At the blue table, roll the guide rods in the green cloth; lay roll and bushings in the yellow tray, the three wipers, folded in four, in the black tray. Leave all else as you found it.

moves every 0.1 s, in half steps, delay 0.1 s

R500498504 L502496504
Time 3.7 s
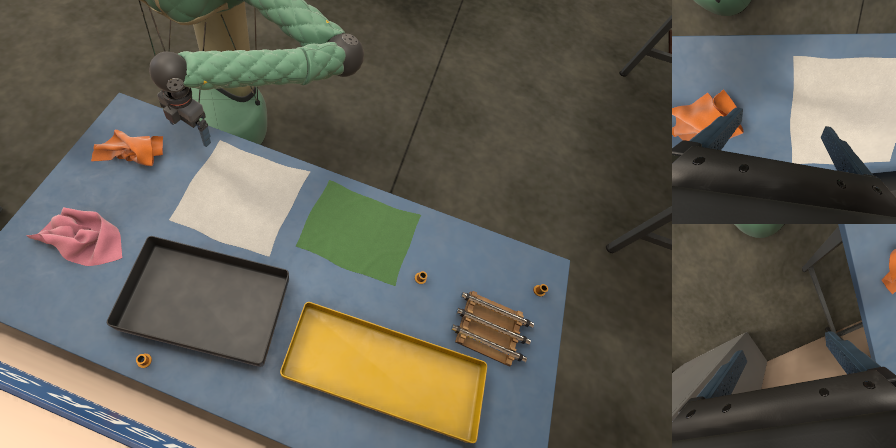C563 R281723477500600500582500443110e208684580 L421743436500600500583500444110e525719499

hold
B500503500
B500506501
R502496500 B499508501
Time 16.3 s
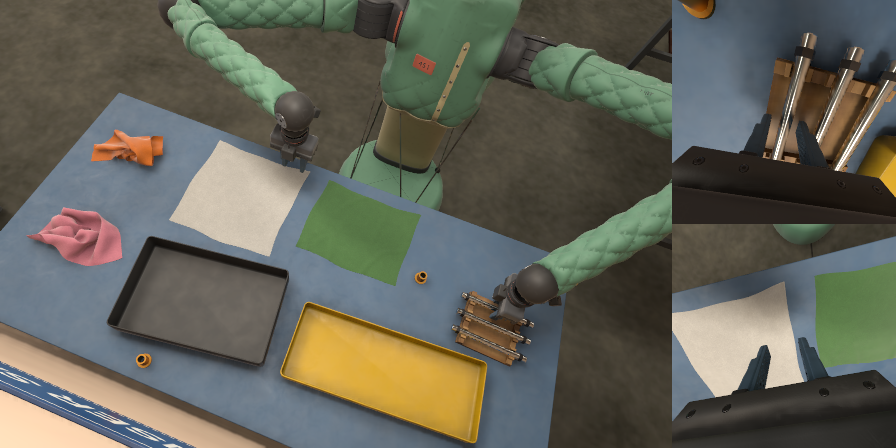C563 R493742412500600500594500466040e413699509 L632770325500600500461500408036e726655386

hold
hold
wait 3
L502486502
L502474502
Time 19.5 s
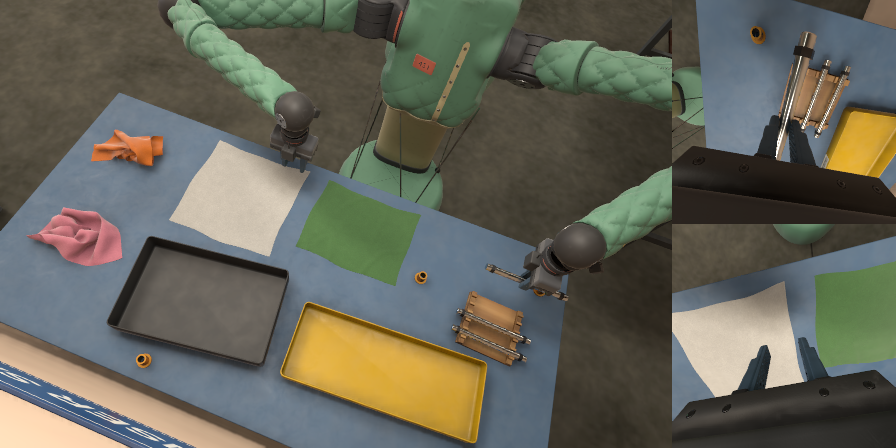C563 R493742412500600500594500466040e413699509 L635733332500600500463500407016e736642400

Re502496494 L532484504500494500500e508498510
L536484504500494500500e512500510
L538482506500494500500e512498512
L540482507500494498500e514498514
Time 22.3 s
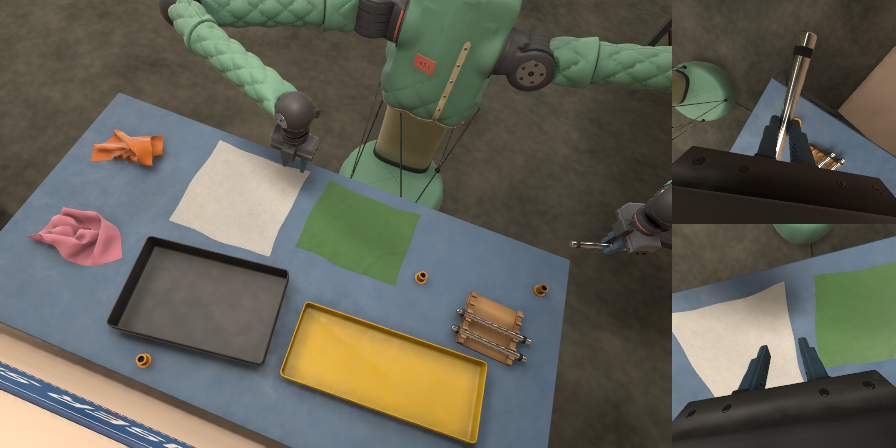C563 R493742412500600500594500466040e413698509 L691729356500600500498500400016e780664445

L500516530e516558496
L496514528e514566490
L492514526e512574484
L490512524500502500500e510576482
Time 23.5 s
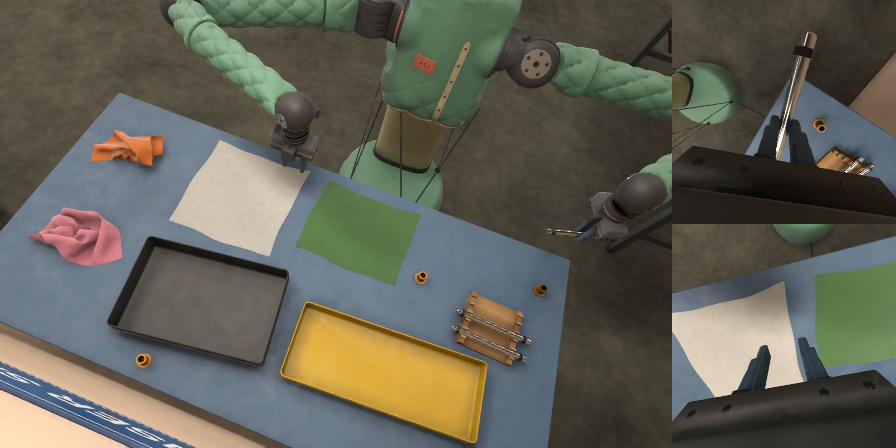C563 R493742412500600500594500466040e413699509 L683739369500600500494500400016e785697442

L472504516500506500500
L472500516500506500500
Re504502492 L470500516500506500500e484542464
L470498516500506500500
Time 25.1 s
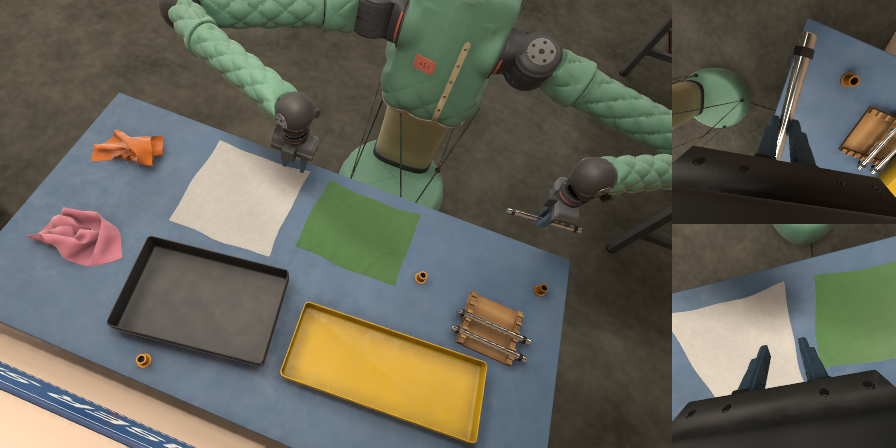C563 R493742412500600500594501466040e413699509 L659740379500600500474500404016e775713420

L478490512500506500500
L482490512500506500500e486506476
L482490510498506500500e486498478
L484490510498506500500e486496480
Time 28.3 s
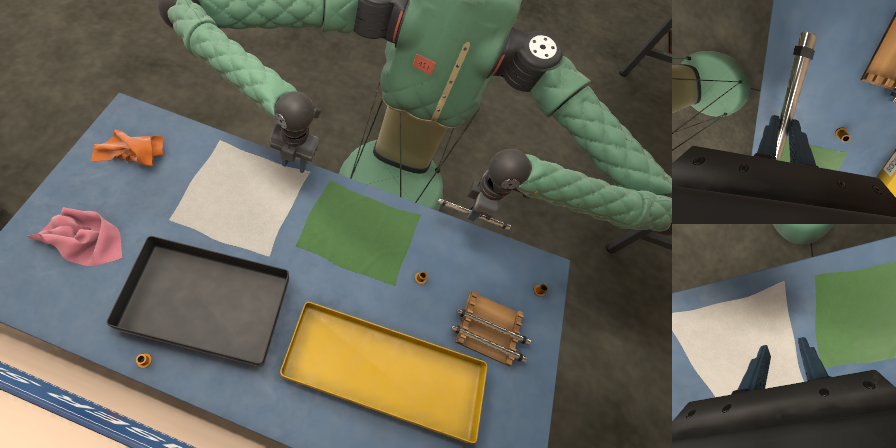C563 R493742412500600500594500466040e413699509 L610744382500600500464500407016e732718378

L402510501e395512451
L402512503e399490455
L402514503e400476461
Re500508490 L404510501e404488465
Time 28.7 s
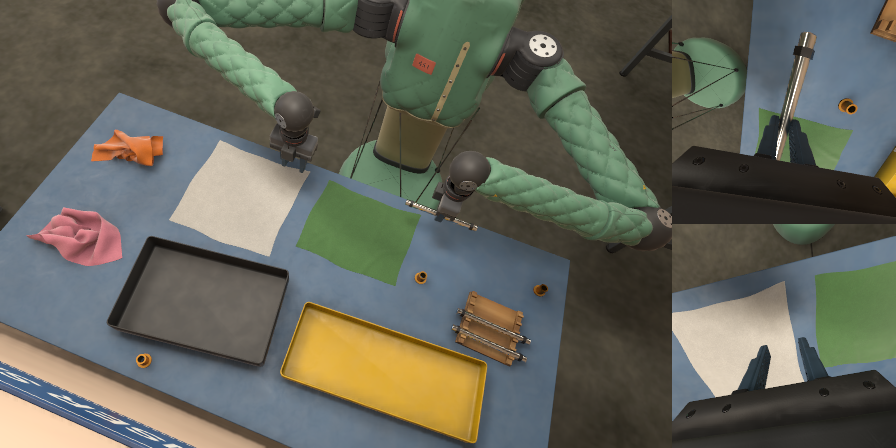C563 R493742412500600500594500466040e413698509 L589747382501600500464501407016e711717367

L404508501e398502471
L406514501e402512475
L406512501
L408524503
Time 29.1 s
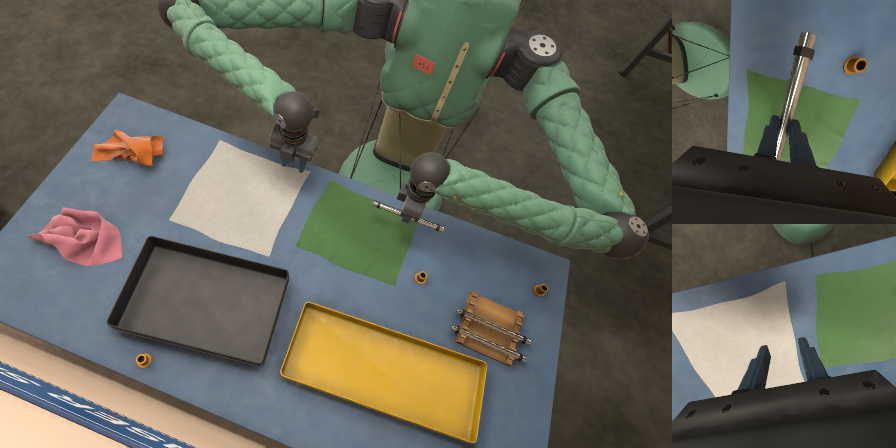C563 R492742412500600500594500466040e413699509 L568750382501600500464500407016e690715360

L412532507
L420546509
L430554507
L454558505
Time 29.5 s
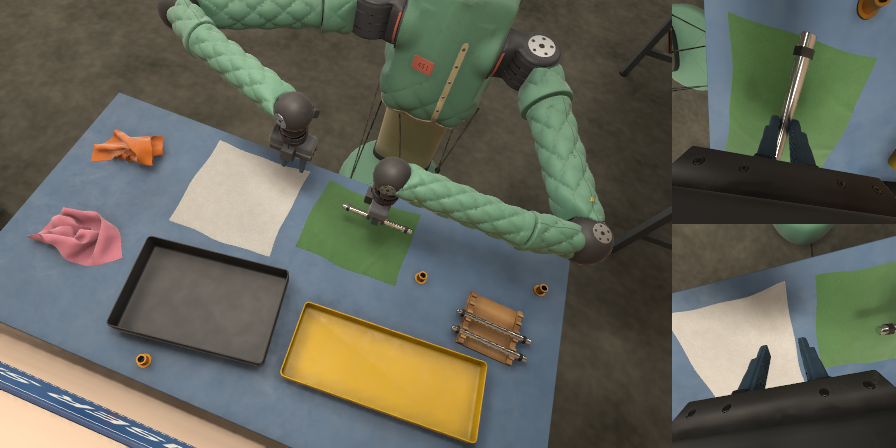C563 R492742412500600500594500466040e413699509 L548758383501600500464500407016e670719357

L484552502
L498540500
L502522500
L504508502
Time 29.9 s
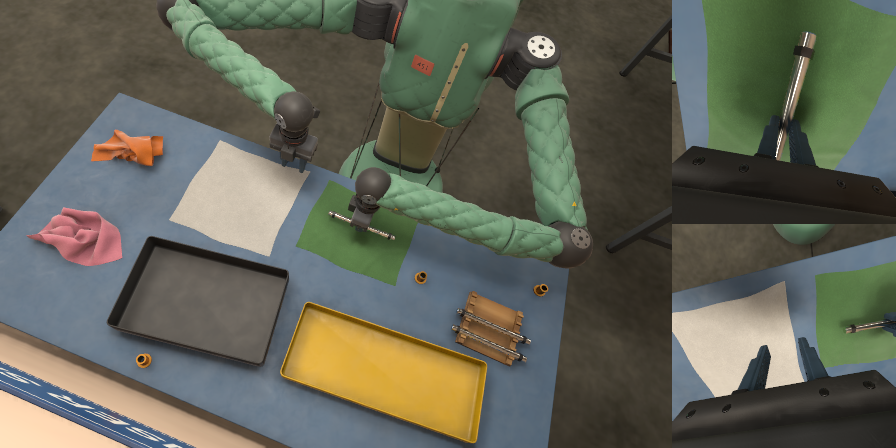C563 R492742412500600500594500466040e413699509 L541770383500600500464500407016e664726358

hold
hold
hold
hold
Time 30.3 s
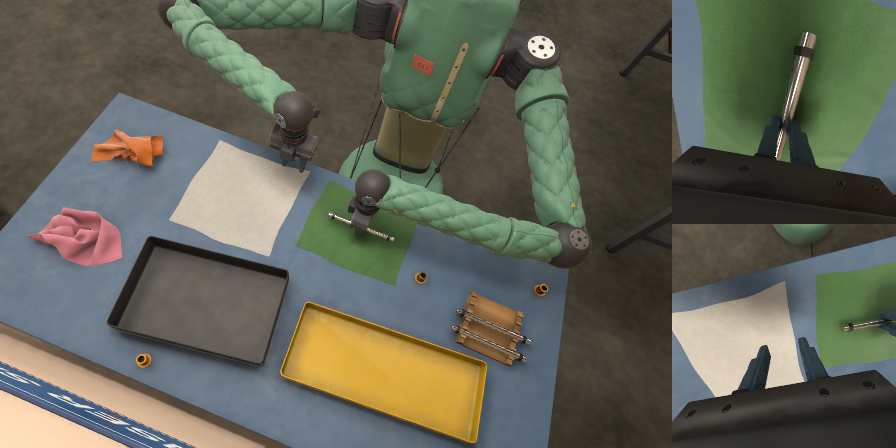C563 R492742412500600500594500466040e413699509 L541772383500600500464500407016e664727358

hold
hold
L504496500
hold
L504494500
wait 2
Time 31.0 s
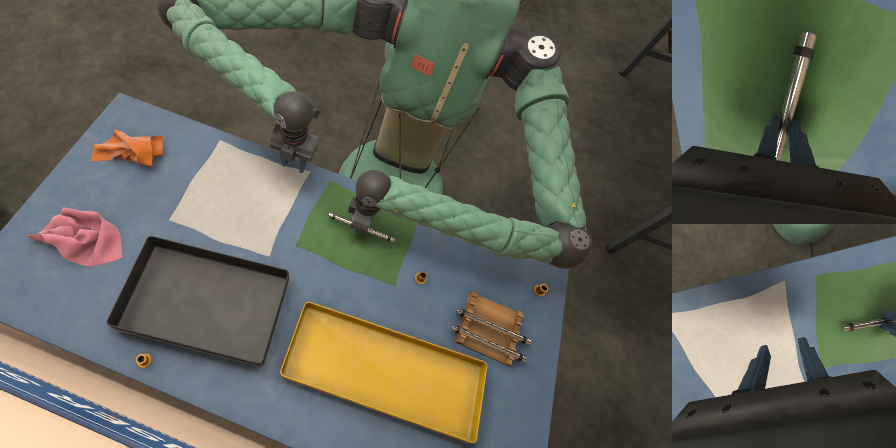C563 R492742412500600500594500466040e413699509 L542772383500600500464500407016e665727358

L502498502
L502500502
L502502500
L502502500
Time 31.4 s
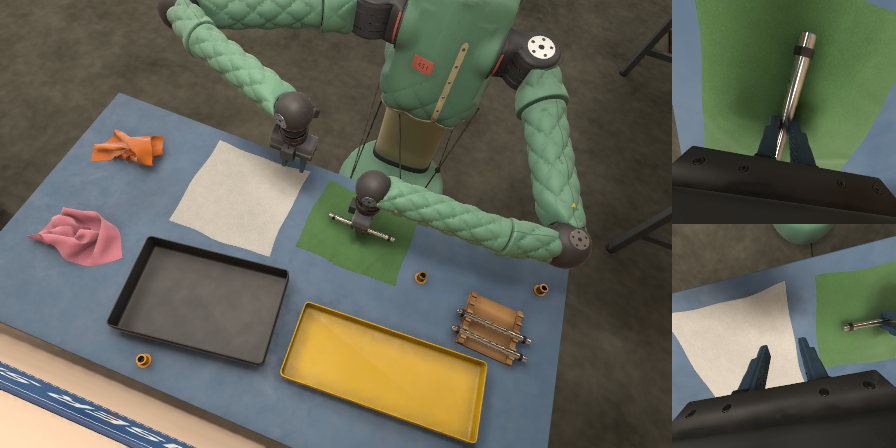C563 R492742412500600500594500466040e413699509 L542772383500600500464500407016e665727358

L502502502
L502500502
L502502502e500502500
L502502500e500500500
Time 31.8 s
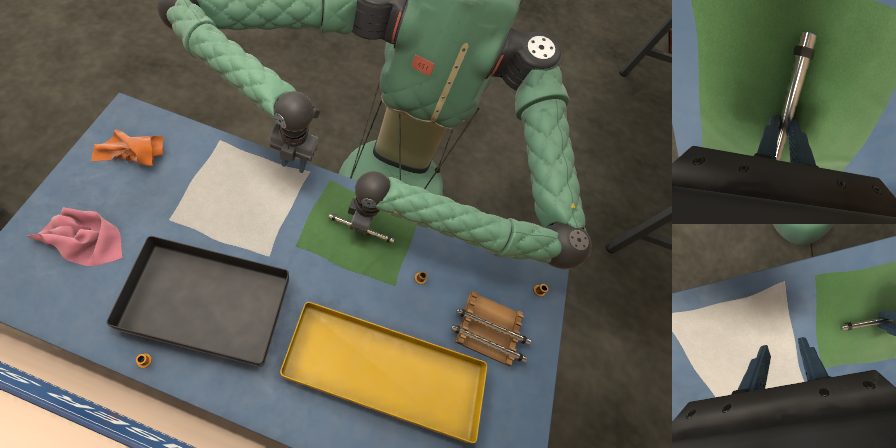C563 R492742412500600500594500466040e413699509 L542773383500600500464500407016e665728358

L502502500
L502502500
L502500502
L502496502
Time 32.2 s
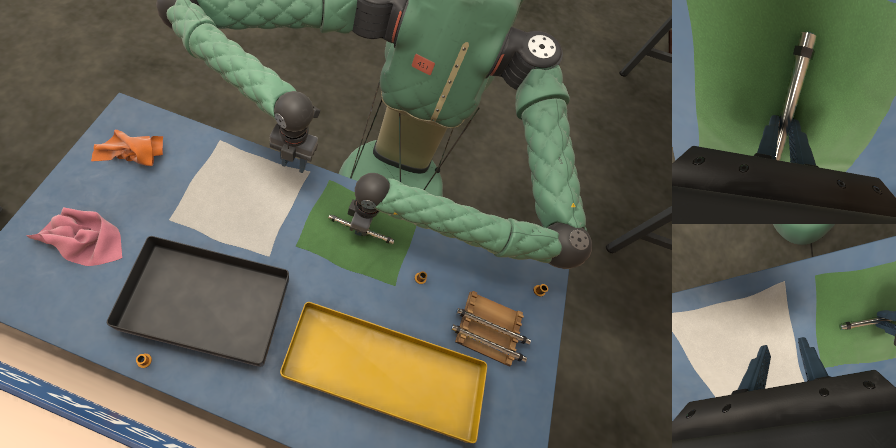C563 R492742412500600500594500466040e413699509 L542775383500600500464500407016e665728358

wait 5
L502498500500500502519
hold
hold
hold
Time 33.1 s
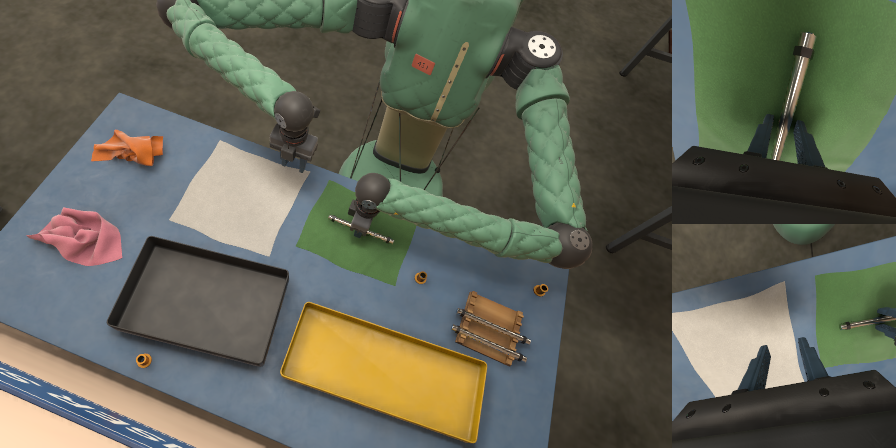C563 R492742412500600500594500466040e413699509 L542775383499600500464500407035e665728358

hold
hold
L504496502
L504486502
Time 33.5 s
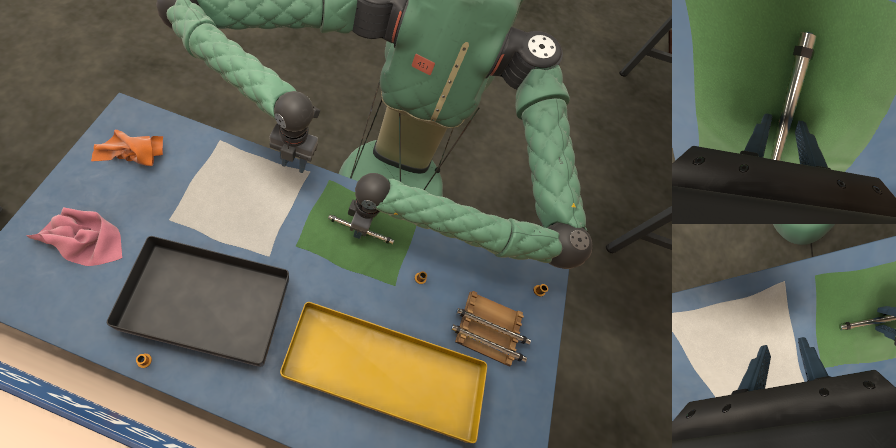C563 R492742412500600500594500466040e413699509 L542775383499600500464500407035e665728358

L502470500
L502440500
L506412498
L526416482
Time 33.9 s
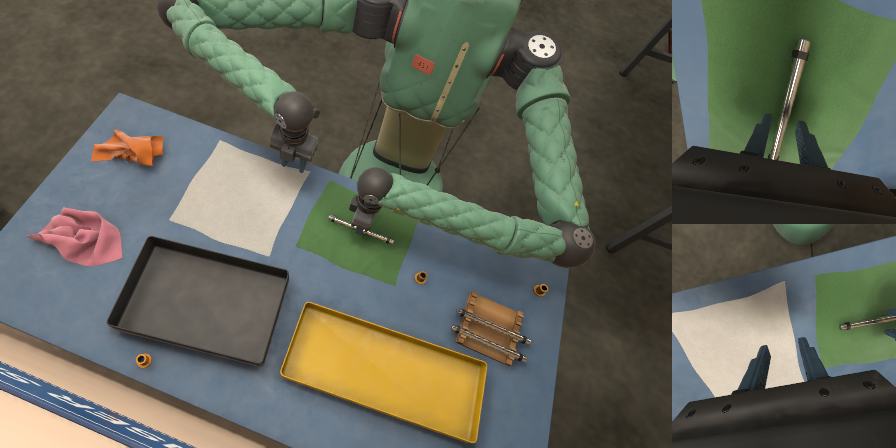C563 R492742412500600500594500466040e413699509 L542766383499600500464500407035e665725358

L551436461
L571462445
L579484439e580488507
L581494435
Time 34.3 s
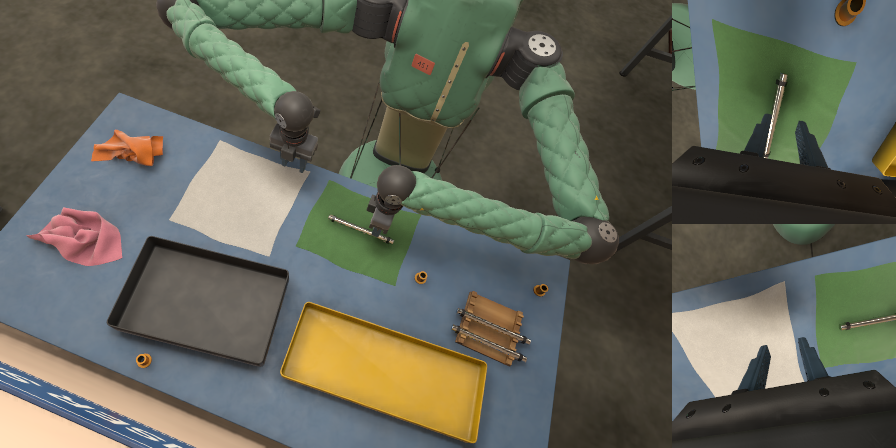C563 R493742412500600500594500466040e413699509 L553755374499600500464500407035e675718358

L583494433
L583496435500502498500
L581496437
L583494435
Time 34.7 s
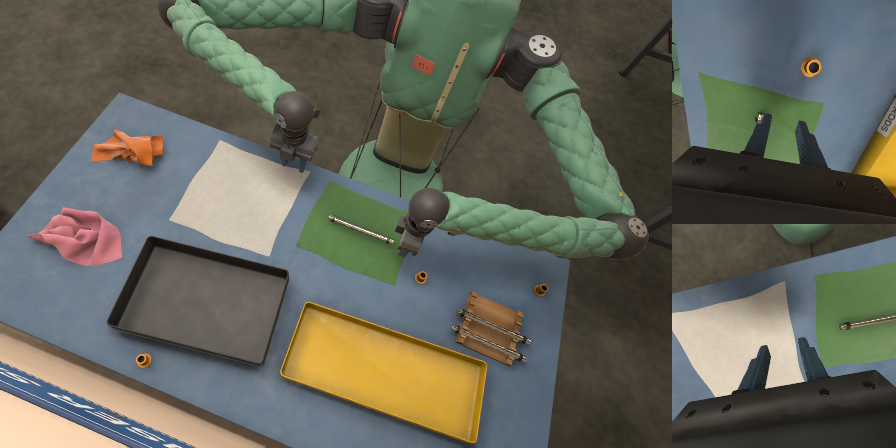C563 R492742413500600500594500466040e413699509 L570754360500600500463500407035e693717361

L583494435
L581496437e566498523
L581496435498502500500e562494523
L581496435e556498523
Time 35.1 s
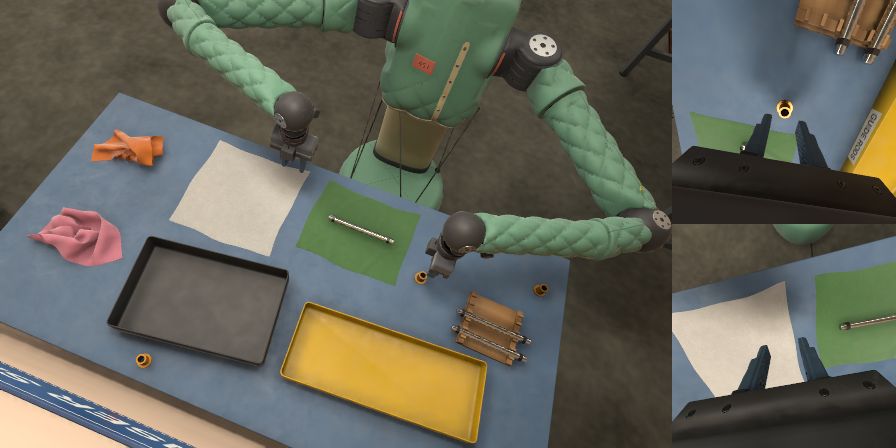C563 R492742412500600500594500466040e413699509 L588753346500600500463500407035e710716366

L581496437e552500523
L581492435500500500500e548498523
L583496435e546496523
L583496435500502500500
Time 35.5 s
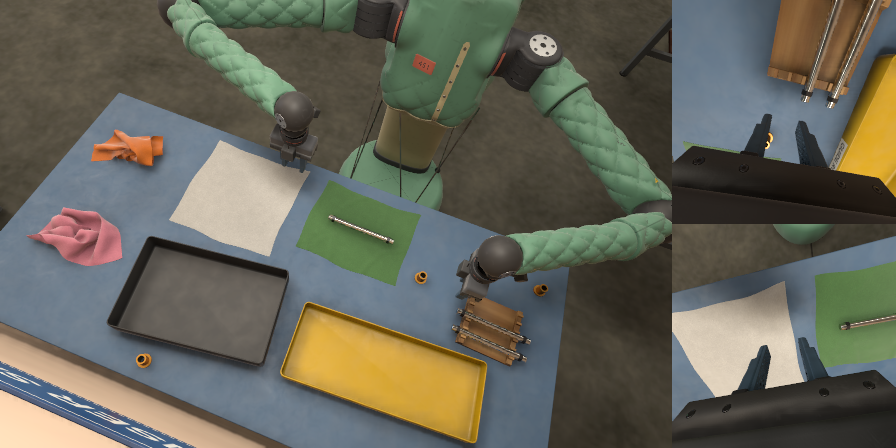C563 R493742412500600500594500466040e413699509 L605753332500600500462500408035e723715372

L581496435
L575508441
L573522443
L548542463
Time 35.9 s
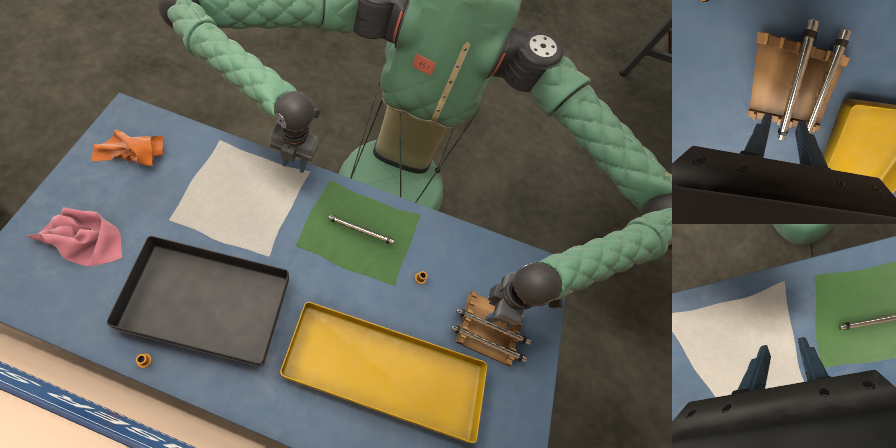C563 R493742412500600500594500466040e413699509 L622755318499600500461500408035e732714378

L524558482
L506560496e494518498
L500550500
L500532502
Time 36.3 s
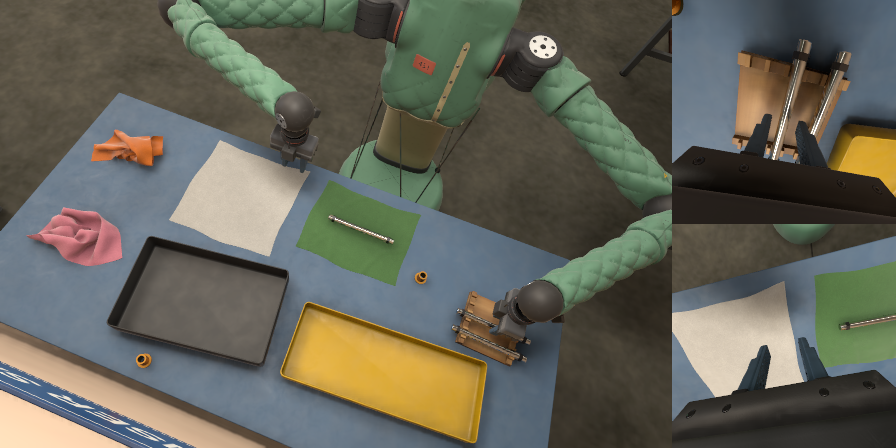C563 R493742412500600500594500466040e413699509 L627766314500600500461500408035e735718380

L500520504
hold
L500500502
hold
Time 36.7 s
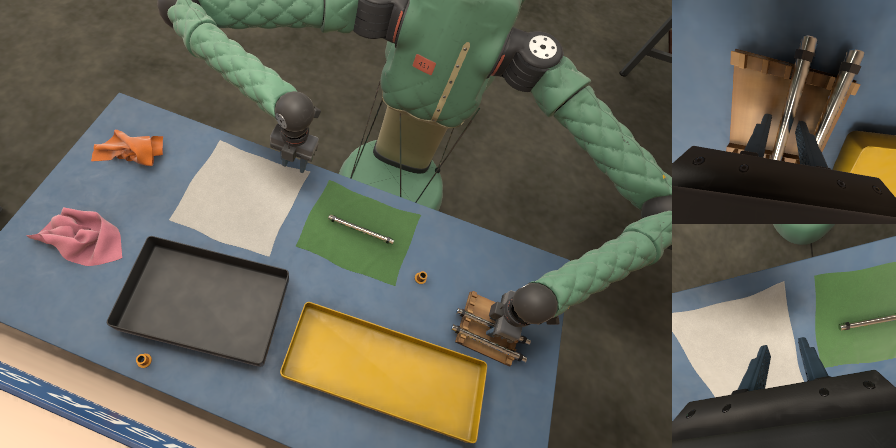C563 R493742412500600500594500466040e413699509 L627771314500600500461500408035e736720380

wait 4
L496496504
hold
hold
hold
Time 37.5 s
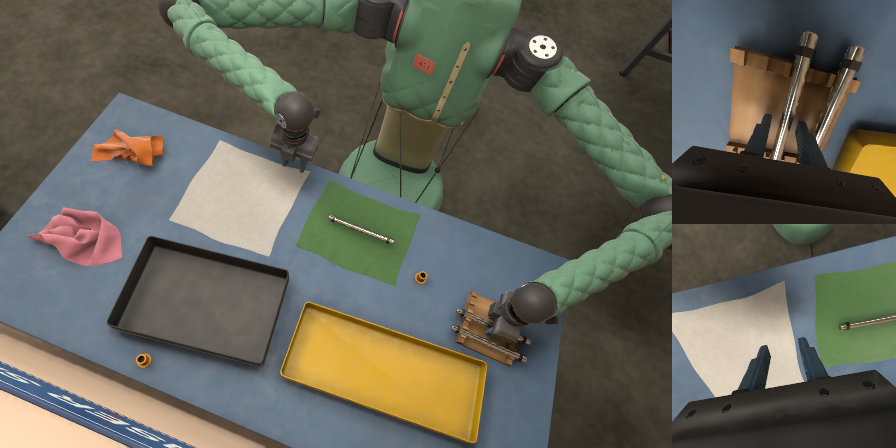C563 R493742412500600500594500466040e413699509 L627771314500600500461500408035e735720380

L502498502500500500465
hold
hold
L500496502
hold
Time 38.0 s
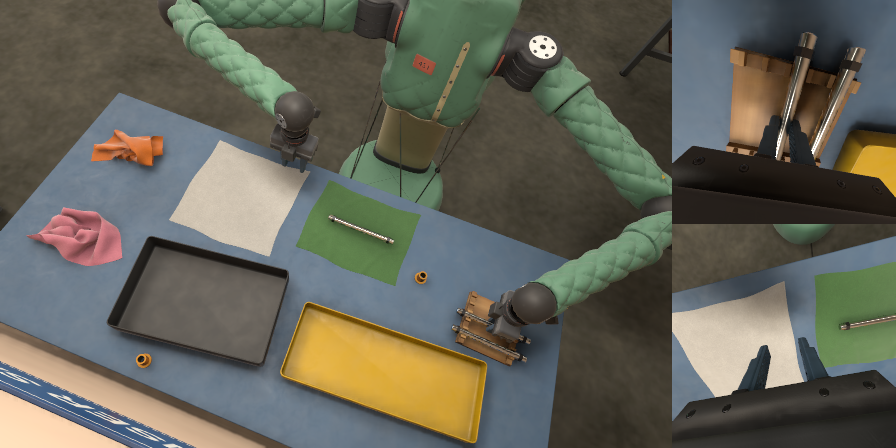C563 R493742412500600500594500466040e413699509 L627771314500600500461500408016e735720380

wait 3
L500482502
L498464502
L494432506
L488412514
L466428534
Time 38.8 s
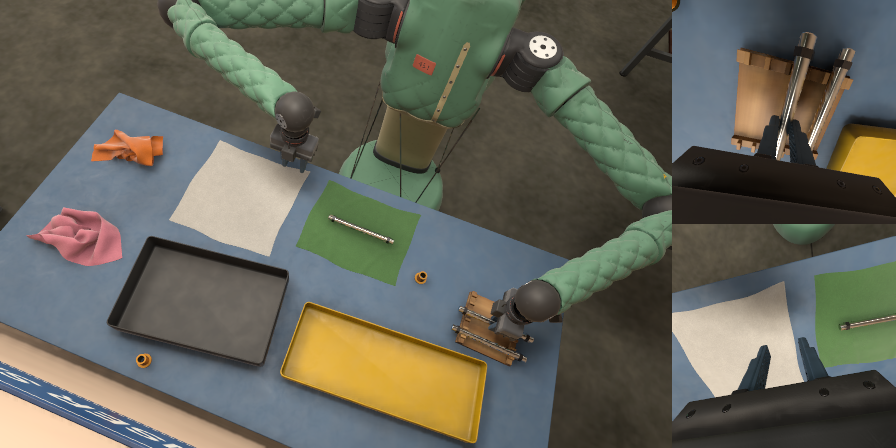C563 R493742412500600500594500466040e413699509 L626764315499600500461500408016e735718380

L441456555e466488478
L429484567
L425492571
L427500571500498500500
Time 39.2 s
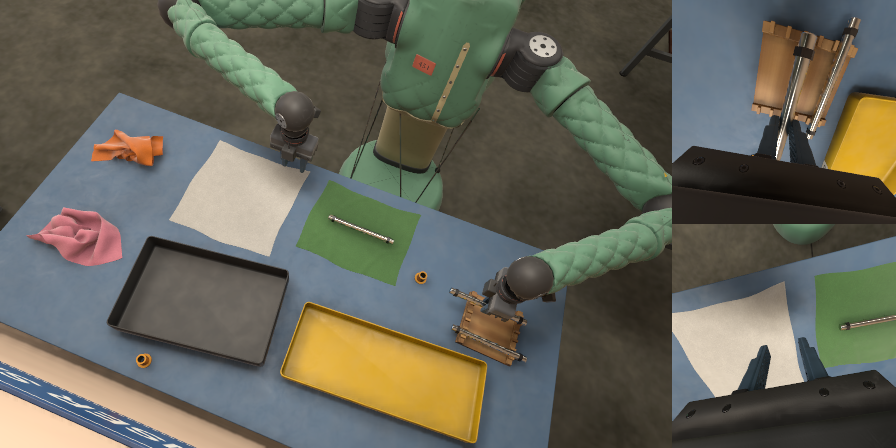C563 R493742412500600500594500466040e413699509 L615754325500600500461500408016e730715376

L429500571
L427500573e446508473
L427498569e438502471
L427498571
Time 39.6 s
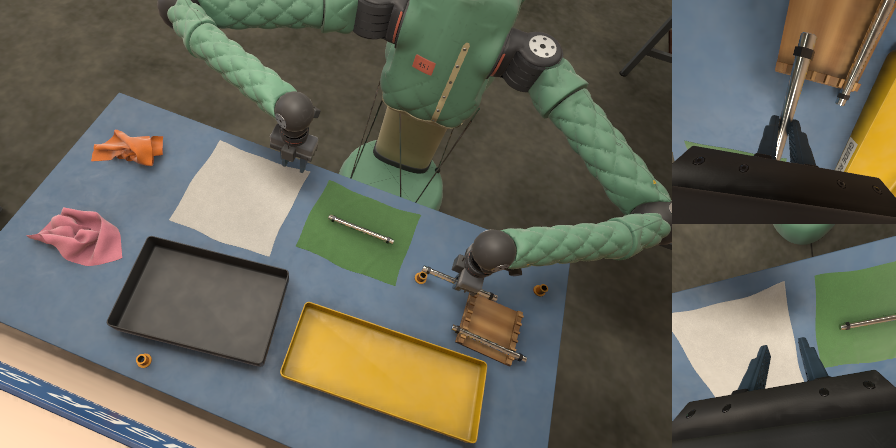C563 R493742412500600500594500466040e413699509 L600755339500600499462499407016e721716371

L427500571
L427498569
L427500573500498500500
L429500571e426510477
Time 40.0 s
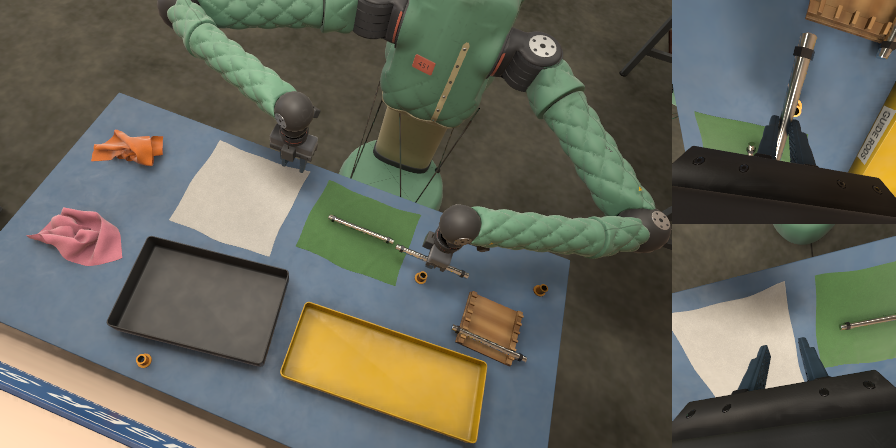C563 R492742412500600500594500466040e413699509 L583756354500600500462500407016e708717365

L427498573e420506477
L429498569e422504479
L427500571
L429496569
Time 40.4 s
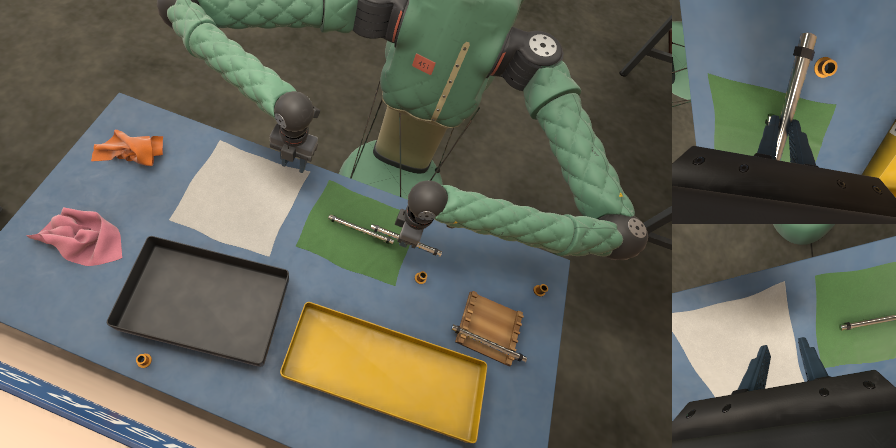C563 R492742413500600500594500466040e413699509 L567757369500600499463499407016e691718361

L431500569500498502500
L429506571
L433514565
L455534545502500500500e440522499
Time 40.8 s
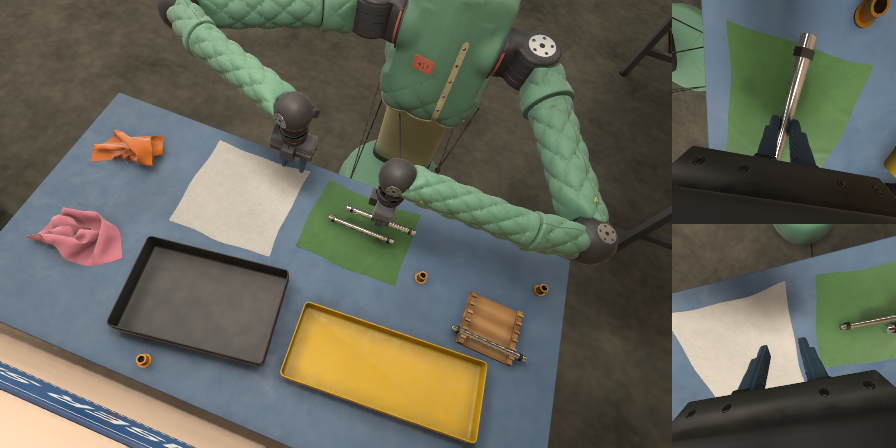C563 R492742412500600500594500466040e413699509 L551758383500600499464499407016e673720358

L478550526
L494552510
L502542502
L504526500
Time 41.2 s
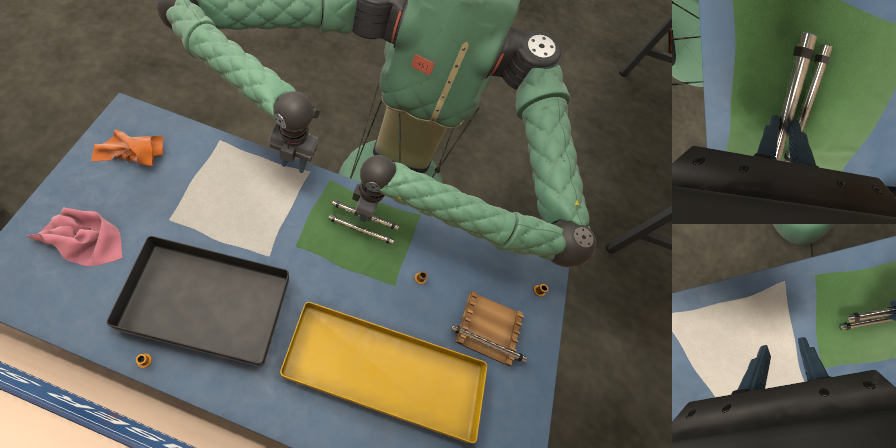C563 R492742412500600500594500466040e413699509 L544768390500600500464500407016e665725358

L502514502
hold
L502498500
hold
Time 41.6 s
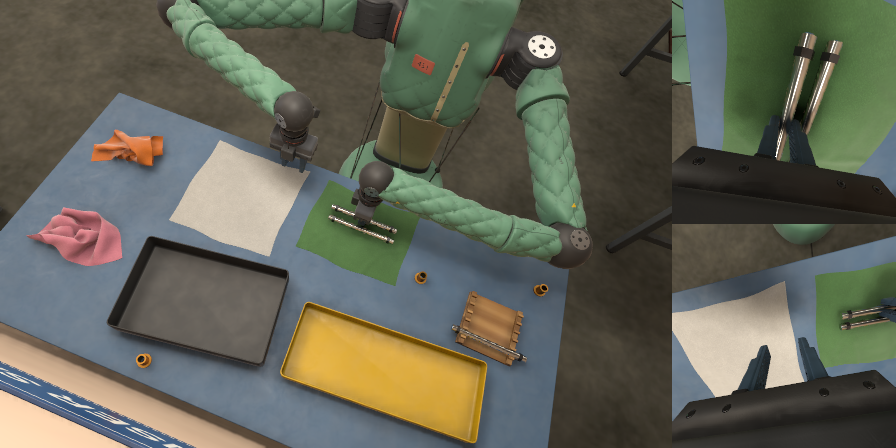C563 R492742413500600500594500466040e413699509 L544772390500600500464500407016e665728358

hold
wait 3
L504496502
hold
hold
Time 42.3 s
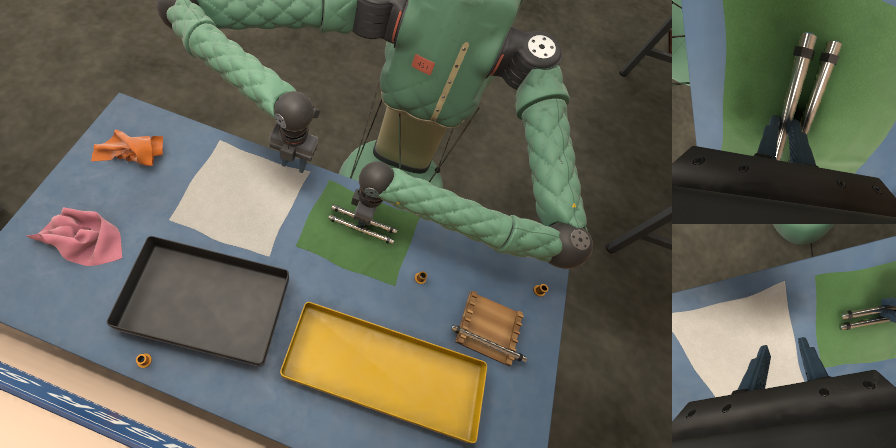C563 R492742412500600500594500466040e413699509 L544772390500600500464500407016e666728358

L502494500
hold
L502496500
L502502502
L504504502
L504504500
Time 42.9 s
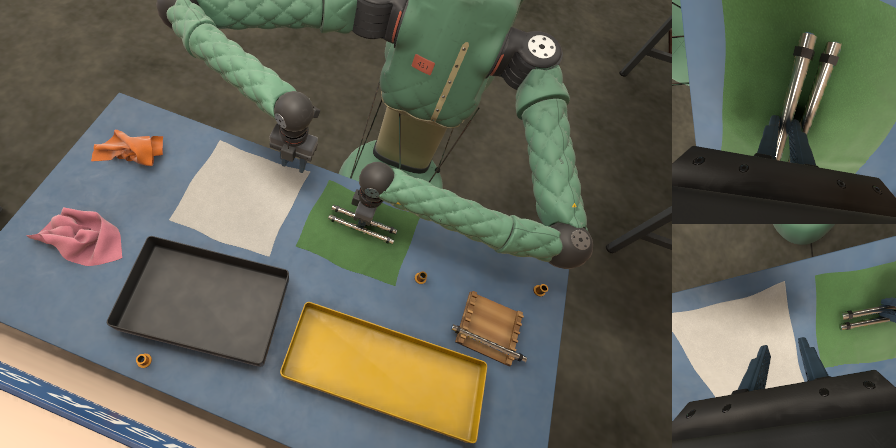C563 R492742412500600500594500466040e413699509 L544773390500600500464500407016e666728358

L502502500
L502502502
L502498502498500500500
hold
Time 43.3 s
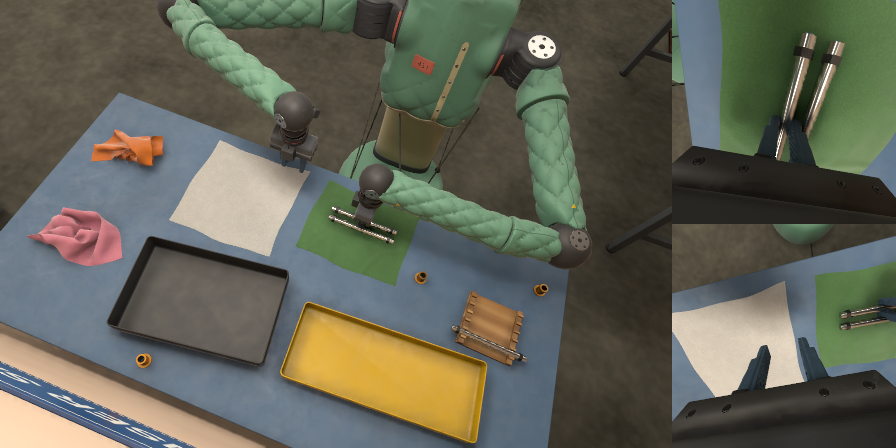C563 R492742412500600500594500466040e413699509 L544775390500600500464500407016e666729358

hold
hold
L502498500500500500510
L502498500500500500505
hold
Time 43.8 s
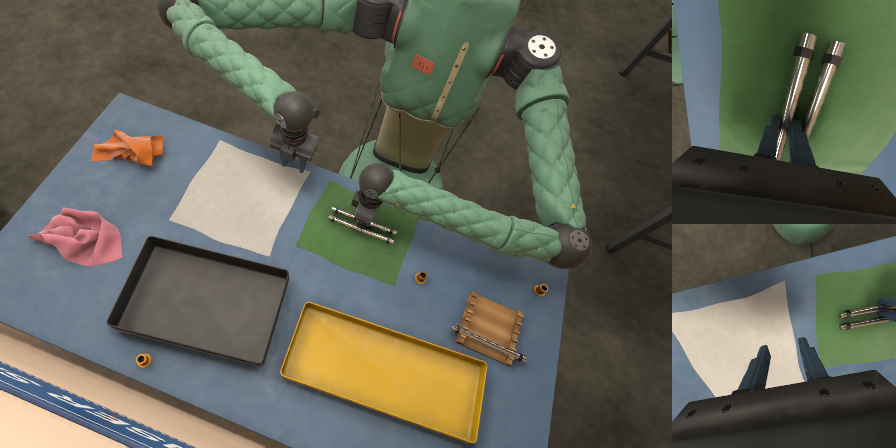C563 R492742412500600500594500466040e413699509 L544775390500600499464499407017e666729358

L502498502
hold
hold
hold
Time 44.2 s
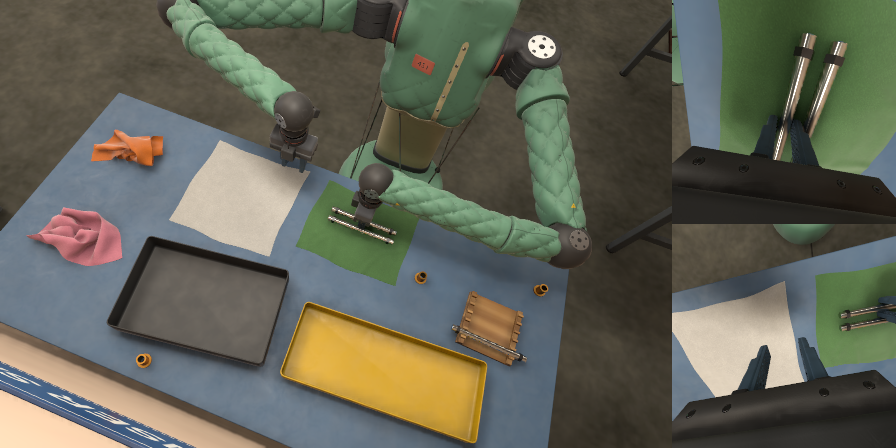C563 R492742412500600500594500466040e413699509 L544775390500600499464499407021e666729358

hold
L502496502
L502490502
L502482500
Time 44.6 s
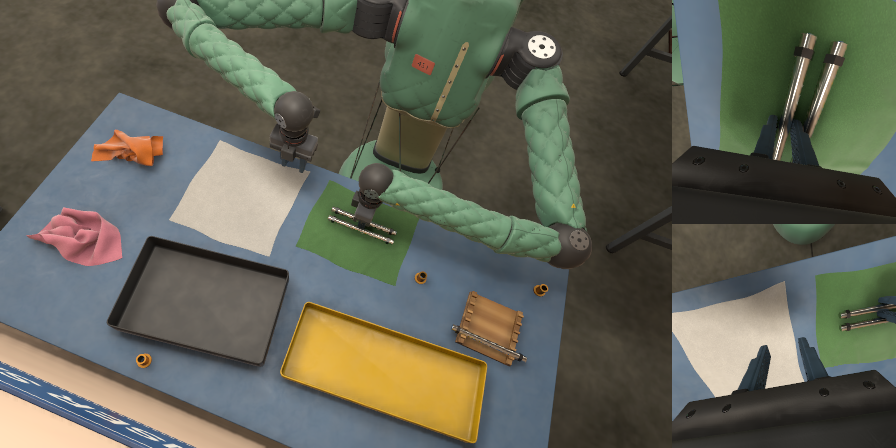C563 R492742412500600500594500466040e413699509 L544775390500600499464499407021e666729358

L502472500
L502464502
L502458502
L504464502
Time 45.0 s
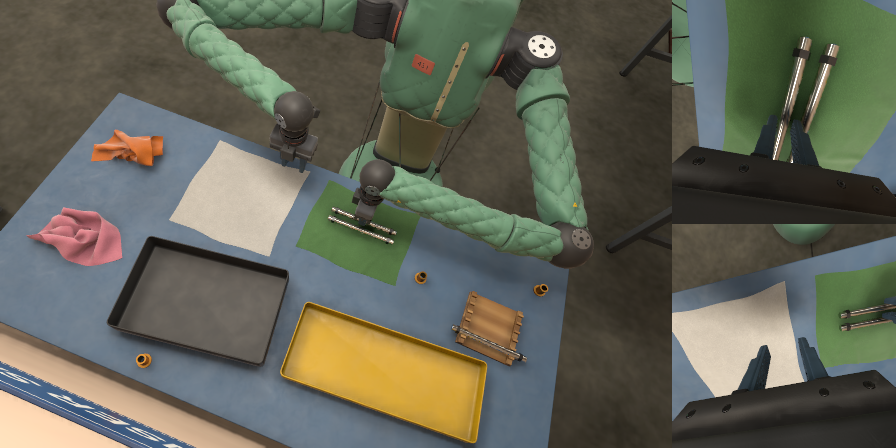C563 R492742412500600500594500466040e413699509 L544770390500600499464499407021e665726358

L502476500
hold
L502498502
hold
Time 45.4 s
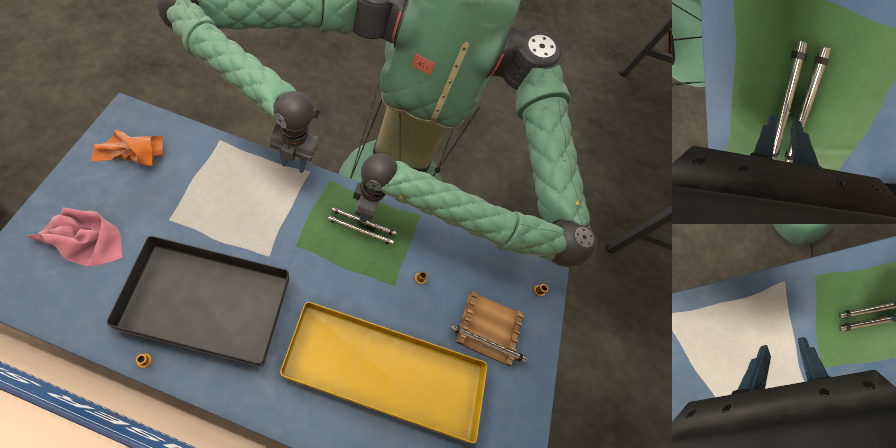C563 R492742412500600500594500466040e413699509 L544765390500600499464499407021e665724358

hold
L508484498500500500514
L516470492
L534452476
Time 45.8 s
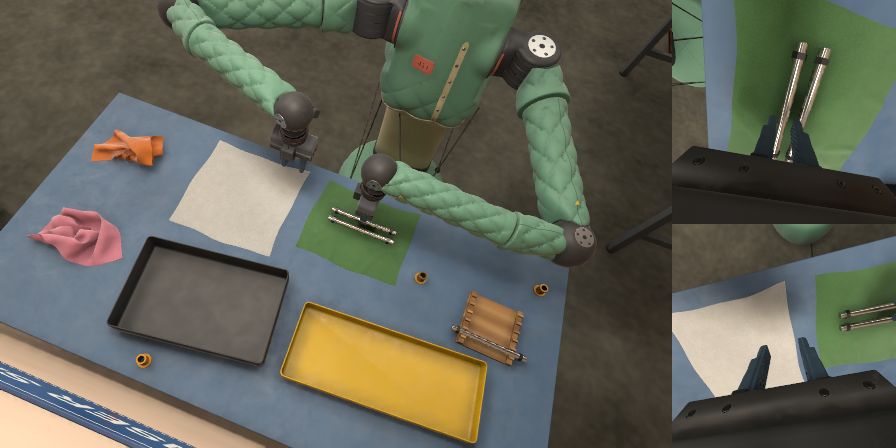C563 R492742412500600500594500466040e413699509 L545764390500600499464499407021e665724358

L548442463e552468499
L561452445
L565476433
L567490425
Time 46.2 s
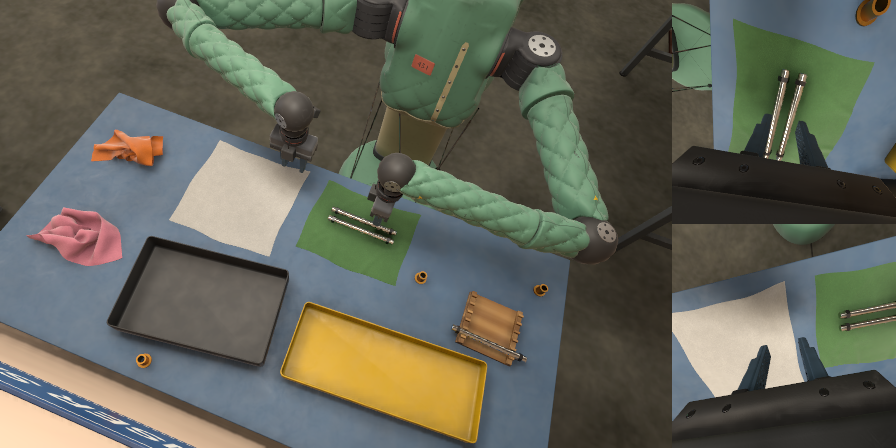C563 R493742412500600500594500466040e413699509 L554754382500600499464499407035e676717358

L567496425
L565496427500502500500
L567496425e562494515
L567496427
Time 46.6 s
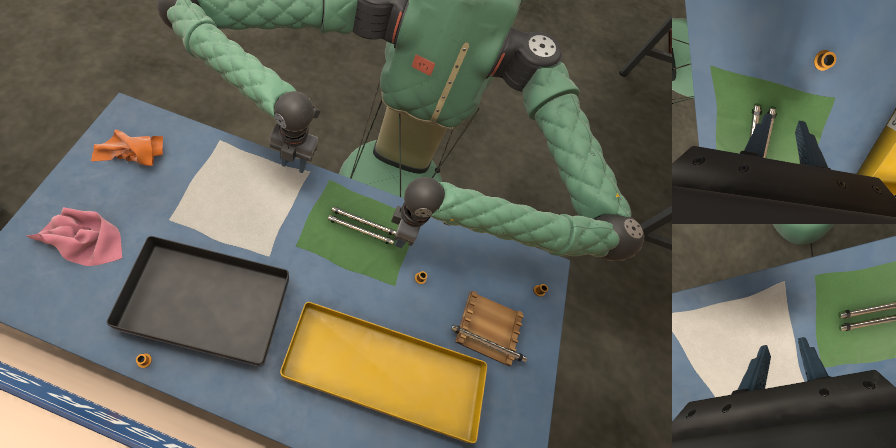C563 R492742412500600500594500466040e413699509 L568753365500600500463500407035e693717361

L569496423
L567496425500500500500
L567496425500502500500
L565496425
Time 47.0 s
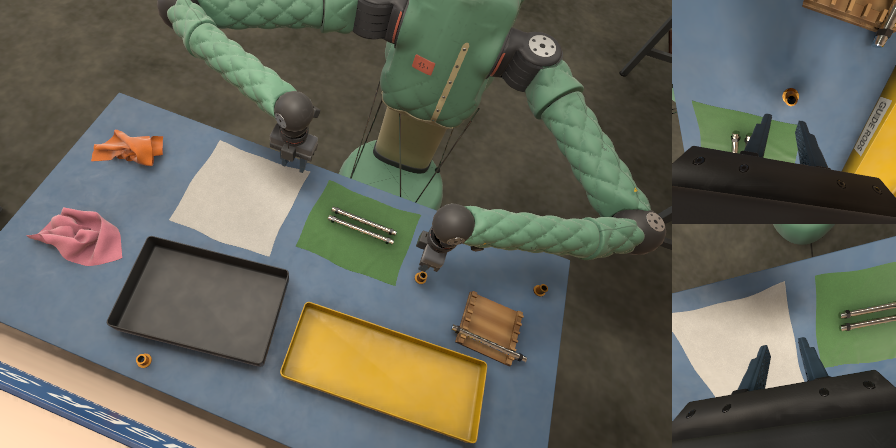C563 R492742412500600500594500466040e413699509 L582753349500600500463500407035e706716365

L567496425e542496517
L567498427e534496514
L567496425e528500512
L567498425500502500500e522502510
